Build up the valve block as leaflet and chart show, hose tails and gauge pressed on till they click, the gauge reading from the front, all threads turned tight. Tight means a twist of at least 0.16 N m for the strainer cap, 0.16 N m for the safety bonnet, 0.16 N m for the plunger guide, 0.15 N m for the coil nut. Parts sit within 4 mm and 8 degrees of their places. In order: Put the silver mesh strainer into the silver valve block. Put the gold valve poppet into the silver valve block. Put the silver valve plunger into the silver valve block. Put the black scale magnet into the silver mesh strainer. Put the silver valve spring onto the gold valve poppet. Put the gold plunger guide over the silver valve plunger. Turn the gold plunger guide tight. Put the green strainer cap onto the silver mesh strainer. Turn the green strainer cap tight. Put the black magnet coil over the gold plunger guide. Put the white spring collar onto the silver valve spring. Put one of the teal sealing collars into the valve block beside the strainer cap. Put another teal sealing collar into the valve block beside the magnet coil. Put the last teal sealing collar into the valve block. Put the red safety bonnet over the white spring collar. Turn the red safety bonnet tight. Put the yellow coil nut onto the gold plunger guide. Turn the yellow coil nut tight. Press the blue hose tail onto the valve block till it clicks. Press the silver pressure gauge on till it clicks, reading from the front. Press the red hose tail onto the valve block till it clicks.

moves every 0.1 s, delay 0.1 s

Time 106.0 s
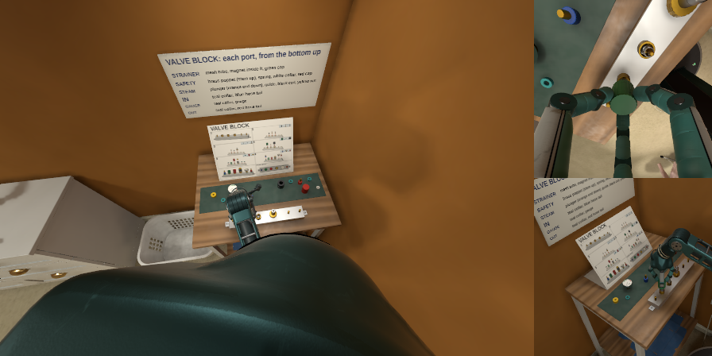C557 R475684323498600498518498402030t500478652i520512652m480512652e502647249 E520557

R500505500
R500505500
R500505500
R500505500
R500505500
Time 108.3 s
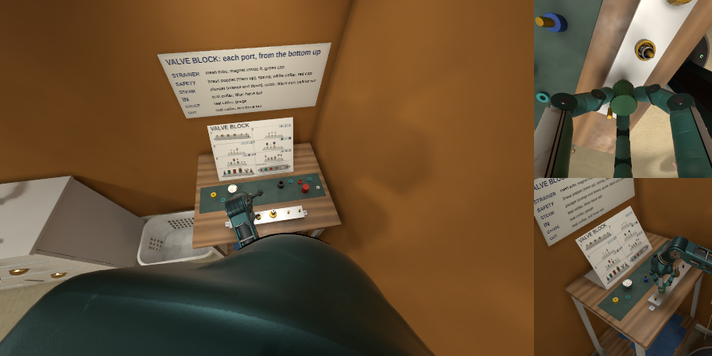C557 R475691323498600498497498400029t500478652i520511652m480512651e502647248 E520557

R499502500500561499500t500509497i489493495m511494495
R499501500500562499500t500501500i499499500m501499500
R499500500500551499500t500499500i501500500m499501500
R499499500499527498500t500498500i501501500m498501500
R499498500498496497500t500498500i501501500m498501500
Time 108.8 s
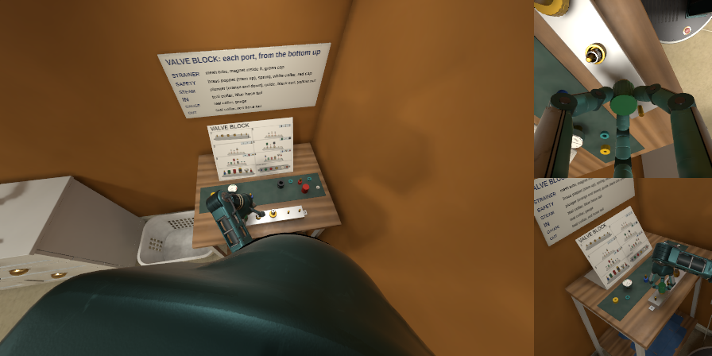C557 R475691323497600502413499450031t500477652i521512652m479512652e495646258 E520557

R499499500498466498500t500498500i502501500m498501500
R500499499499447499500t500496499i503502499m498501500
R501499499500440500500
R501500499500439501500t500504500i496498500m503498500
R500500500500440501500t500503501i497498501m503498501
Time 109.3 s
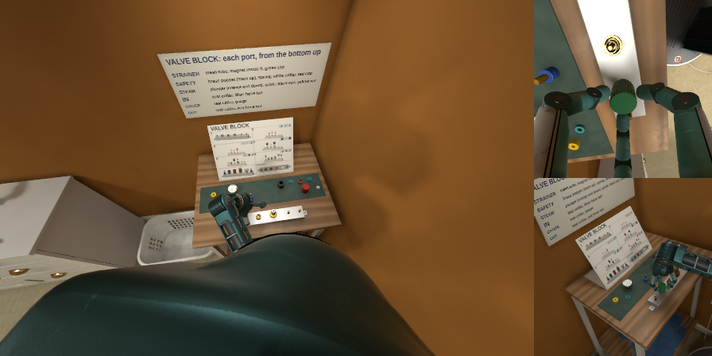C557 R475690323501600499444500417038t500473652i524514652m477513652e499647252 E520557

R500500501501450501500t500503501
R500500501501472501500t500501500i499499500m501499500
R500500500501500501500t500508497i489494495m510494495
R500500500500530500500t500515493i481489489m519489489
R500500500500550500500t500515493i480488489m520489489
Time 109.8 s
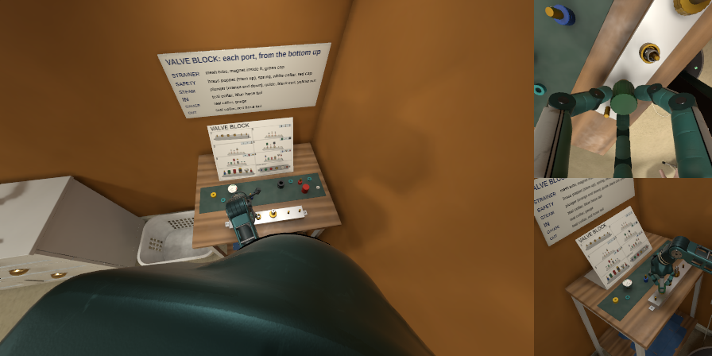C557 R475690323500600500518500402033t500476652i522513653m479512653e503648247 E520557

R500499500500559500500t500516493i480488489m520488489
R499499500500561500500t500510495i486492493m514492493
R499499500500562499500t500502499i497498499m503498499
R499498500500554499500t500499500i501500500m499500500
R499498500500532499500t500499500i501501500m499501500
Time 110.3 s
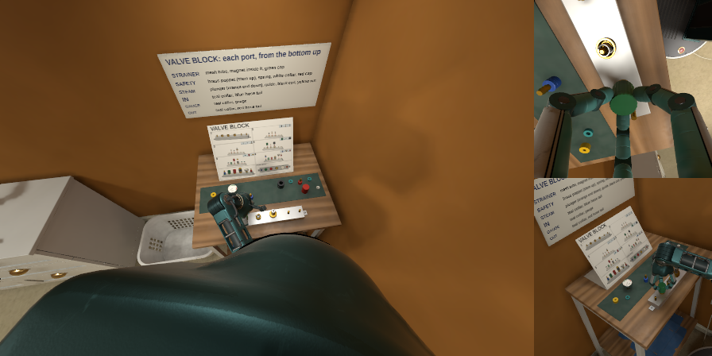C557 R475691323500600500426500433029t500477651i520512652m480511652e496646256 E520557

R499499500500503500500t500498500i501501500m498501500
R500500500499472500500t500498500i501501500m498501500
R500500499499450500500t500497500i502501500m497502500
R501500499500440500500i502501499m498501500
R501500500500438501500t500503501i497498501m503499501
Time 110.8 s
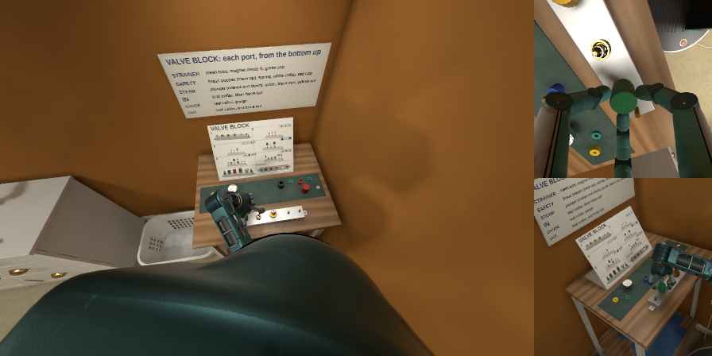C557 R475690323500600499424500435036t500474652i523513652m478513652e497646256 E520557

R500500500500440501500i497498501m503498501
R500500501501447501500
R500500501501468501500t500501499i498499499m501499499
R500500500501494501500t500508496i489494495m511494495
R500500499500524500500t500515493i481489490m519489490
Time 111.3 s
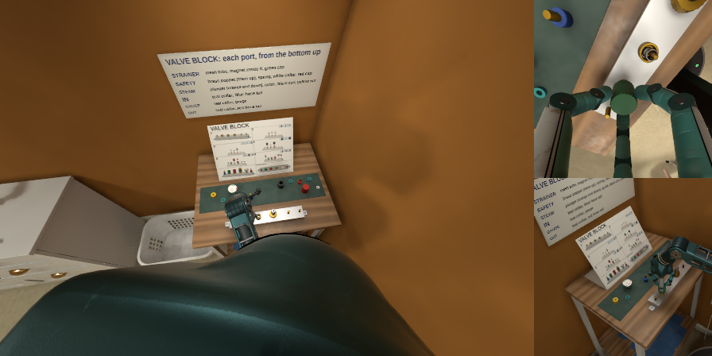C557 R475690323500600500517499401033t500476653i522513653m478512653e503648247 E520557

R500500500500546500500t500516493i479488488m521488488
R500499500500558500500t500516493i479488488m521488488
R500499500500562500500t500513494i483490491m517490491
R499499500500562499500t500504499i494497498m506497498
R499499500500558499500t500499500i501500500m499500500
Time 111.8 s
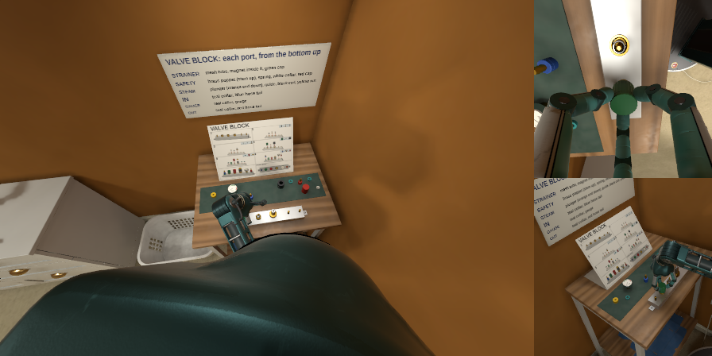C557 R475691323499600500456499410029t500478651i520512652m480511652e499647253 E520557

R499499500500537499500t500498500i501501500m499501500
R499499500500510499500t500498500i501501500m498501500
R500500500499477500500t500498500i501501500m498501500
R500500499499453500500t500497500i502501500m497502500
R501500499500441500500t500498499i502501499
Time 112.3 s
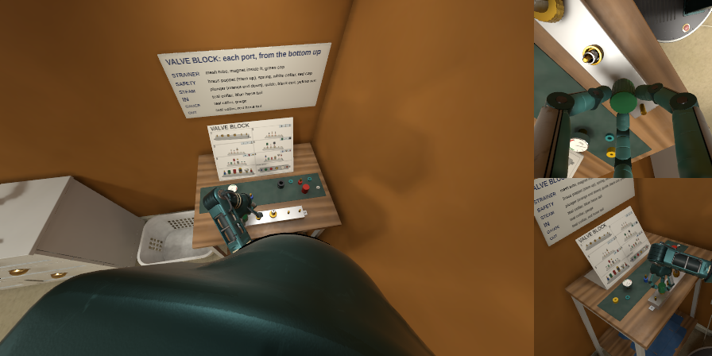C557 R475691323500600500417500444035t500474652i523513653m478513652e495646258 E520557

R501500499500439500500t500502500i497499500m502499500
R501500500500440501500i496498500m504498500
R500500500500444501500t500503501
R500499501501463501500t500504500i496498500m503498500
R500500501501488501500t500505498i492495497m507496497
